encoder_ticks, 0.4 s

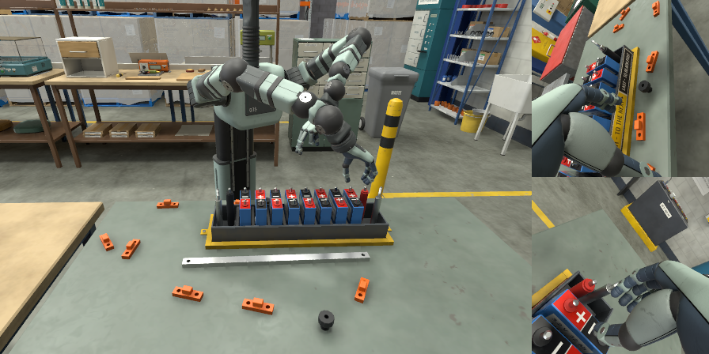R joints 115 5 38 53 6 -43 -61, 652 -15 174, 0 3 -100, 47 88 3, 33, tips 13 17 104, 18 62 105, 3 62 105, -10 62 102. L joints 134 28 52 118 21 -18 -70, 417 11 178, 1 0 -100, -20 98 -1, 81, tips 13 10 103, 20 -89 104, 5 -89 106, -8 -33 59. Torso joints 785. Base. Camera 1135 -635 572, -74 49 -47, 54 84 2
3355,2108,2483,2654,2120,1557,1352,33,13,17,104,18,62,105,3,62,105,-10,62,102,3571,2372,2639,3390,2282,1848,1256,81,13,10,103,20,-89,104,5,-89,106,-8,-33,59,785,0,0,2048

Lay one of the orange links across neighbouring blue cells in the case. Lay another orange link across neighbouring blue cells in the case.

3355,2108,2483,2654,2120,1557,1352,39,13,12,105,18,69,107,4,65,106,-10,59,101,3571,2372,2639,3390,2282,1848,1256,81,13,11,103,20,-89,105,6,-89,105,-8,-33,56,785,0,0,2048
